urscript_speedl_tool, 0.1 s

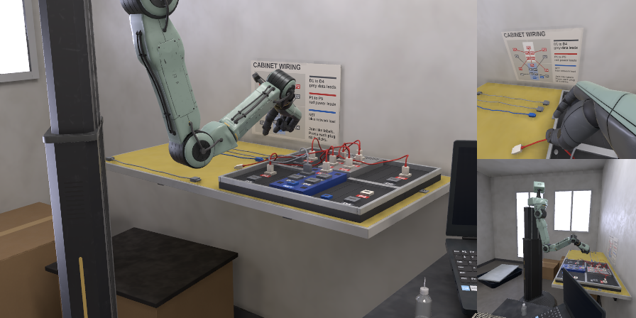R 103 381 1902, -41 80 43, 73 1 69, 15, tips 20 32 149, 20 81 150, 8 52 89, -14 49 79. Base. Camera 531, -1 24 97, 100 2 0

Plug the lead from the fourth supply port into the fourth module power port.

speedl(in_tool([0.053, -0.017, 0.105, 0.40, 0.04, -0.57]), a=5)
rq_move(222)
set_thumb([0.000, 0.000, 0.000])
set_index([0.000, 0.000, 0.000])
set_middle([0.000, 0.000, 0.000])
set_ring([0.000, 0.000, 0.000])
set_base([0.000, 0.000, 0.00])
